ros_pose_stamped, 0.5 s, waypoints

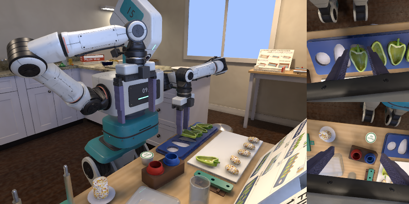R 310 -208 231, 0 0 -100, 0 100 0, 128. L 286 100 58, 0 0 -100, -10 100 0, 49. Base. Camera 777 -646 466, -64 71 -29, 74 67 -1
right_pose: {position: {x: 0.3097, y: -0.2077, z: 0.2311}, orientation: {x: 0.000, y: 1.000, z: 0.001, w: 0.000}}
right_gripper: {position: 0.1280}
left_pose: {position: {x: 0.2858, y: 0.1001, z: 0.0581}, orientation: {x: 0.048, y: -0.999, z: -0.002, w: 0.001}}
left_gripper: {position: 0.0493}
base: {forward: 0.0000, left: 0.0000, turn_left: 0.000}

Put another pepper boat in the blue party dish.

left_pose: {position: {x: 0.2864, y: 0.0997, z: 0.0376}, orientation: {x: 0.043, y: -0.999, z: -0.001, w: 0.000}}
left_gripper: {position: 0.0643}
base: {forward: -0.0001, left: 0.0000, turn_left: 0.000}
